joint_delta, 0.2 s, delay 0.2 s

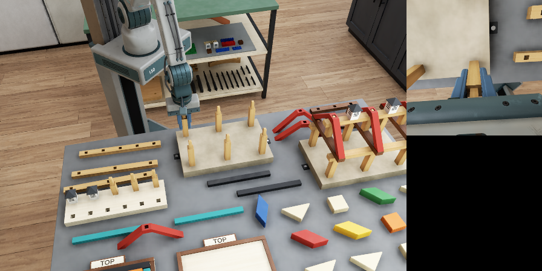R joints 26 37 -5 112 6 31 9, 471 -235 939, 0 0 -100, -70 -72 0, 19. Torso joints 611. Base. Camera 1062 -903 1816, -42 55 -73, 82 58 -4

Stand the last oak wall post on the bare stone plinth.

R501513502499502490498481 T499 B500500500
